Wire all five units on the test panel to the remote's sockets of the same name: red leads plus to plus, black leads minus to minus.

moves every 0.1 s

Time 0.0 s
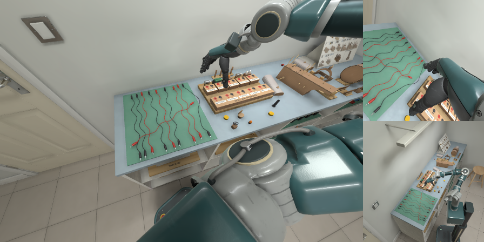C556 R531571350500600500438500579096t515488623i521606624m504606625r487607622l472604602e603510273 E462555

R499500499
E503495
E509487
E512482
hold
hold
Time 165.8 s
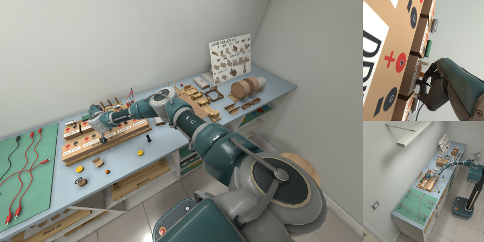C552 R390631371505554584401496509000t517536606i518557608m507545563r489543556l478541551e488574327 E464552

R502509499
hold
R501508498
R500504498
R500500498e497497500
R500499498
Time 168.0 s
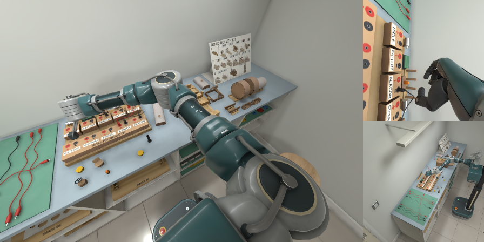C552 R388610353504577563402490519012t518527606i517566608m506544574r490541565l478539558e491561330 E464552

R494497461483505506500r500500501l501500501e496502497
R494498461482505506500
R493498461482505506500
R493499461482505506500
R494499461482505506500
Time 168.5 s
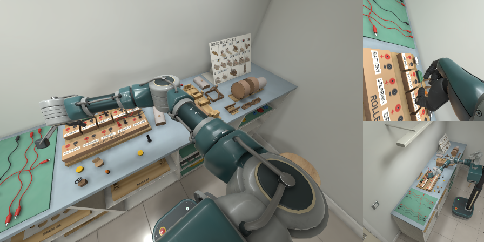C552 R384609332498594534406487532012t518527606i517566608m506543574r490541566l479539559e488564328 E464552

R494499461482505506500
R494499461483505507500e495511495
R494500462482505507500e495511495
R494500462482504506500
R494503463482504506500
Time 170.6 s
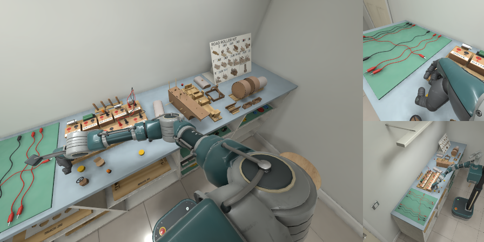C552 R376631290468584456420500559012t518527606i517566608m506543574r490541566l479539559e492596318 E464552

B503532500
B504539500
B505545500
B505551499
B506556499
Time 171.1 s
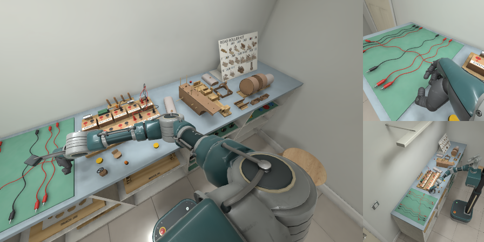C552 R376631290468584456420500559012t518527606i517566608m506543574r490541566l479539559e492596318 E464552

B506560500
B507562500
B507564500
B507566499
B507566500
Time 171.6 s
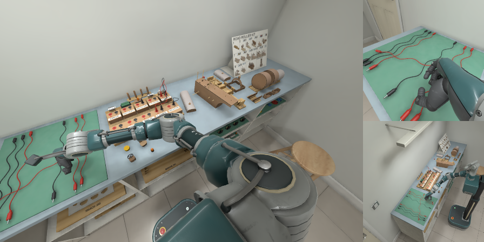C552 R377631290468584456420500559012t518527606i517566608m506543574r490541566l479539559e493596318 E464552

B507565500
B507563500
B507560499
B506556499
B505551500
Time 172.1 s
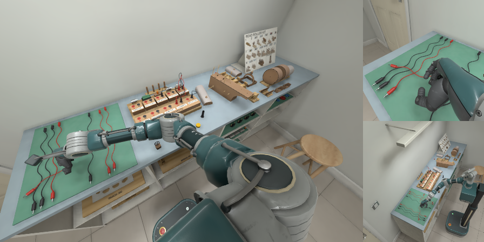C552 R377631290468584456420500559012t518527606i517566608m506543574r490541566l479539559e493596319 E464552

B505546500
B504539500
B503532500
B503525500
B502517500
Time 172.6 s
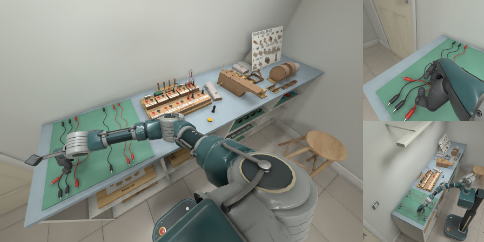C552 R377631291468584456420500559012t518527606i517566608m506543574r490541566l479539559e493596319 E464552

B501509500
hold
hold
hold
hold
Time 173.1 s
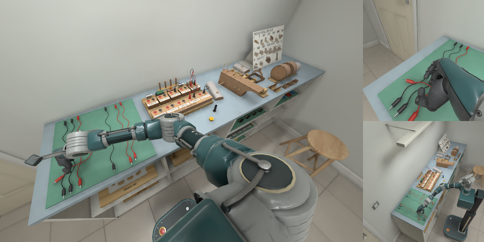C552 R377631290468584456420500559012t518527606i517566608m506543574r490541566l479539559e493596318 E464552

hold
R495506496
R489512493
R483519490
R480522489
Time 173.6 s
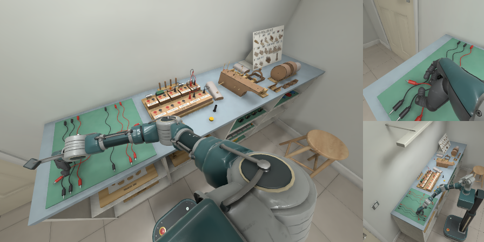C552 R372636288468584456419500559012t518527606i517566608m506543574r490541566l479539559e489597314 E464552

R481523489500499500500e480497486
R483522490e480488492
R488517494e485489494
R494513496e491495495
R498511498
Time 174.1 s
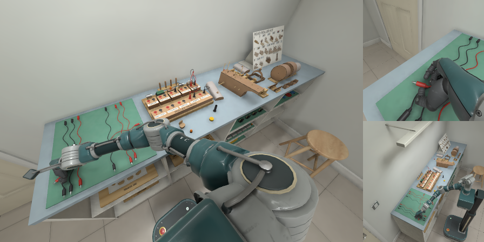C552 R365647284468584455419501558012t518527606i517566608m506543574r490541566l479539559e481595309 E464552

R500510499
R501506499
Rt499500500r500500501
hold
hold
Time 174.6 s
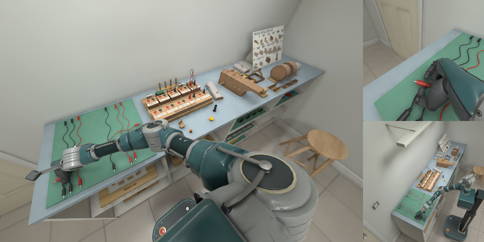C552 R364648284468584456419500559012t518528606i517566608m506543574r490540566l479539559e480595309 E464552

Rt498500501r501500501
hold
Rt498502501i500497500
Rt500505501i501495500
Ri501495500r499500500
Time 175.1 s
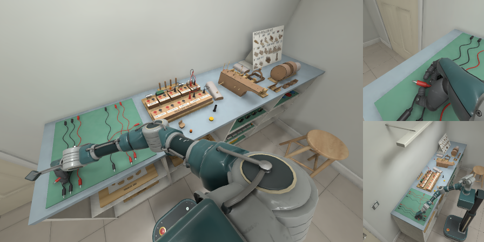C552 R364648284468584456419500558010t518529606i518564608m506543574r491540567l479539559e480595309 E464552

Rt500499500i501495500
Rt499498500i501495500
R500505499i500495500
Ri500494499
Ri500494499
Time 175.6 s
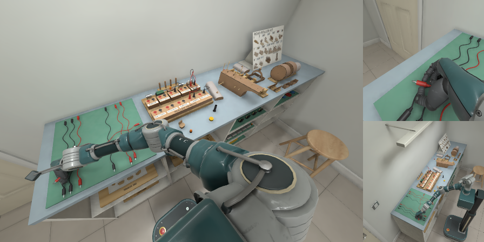C552 R364648285468584456419500559006t519529606i519556608m506543574r490540566l479539559e480595309 E464552

Ri501495499
Rt498501500i500499499
Rt499505499i501497498m500500499r500501499l500500499
Rt499508498i501494497m500500497r500500497l500500497
Rt499508497i501493496
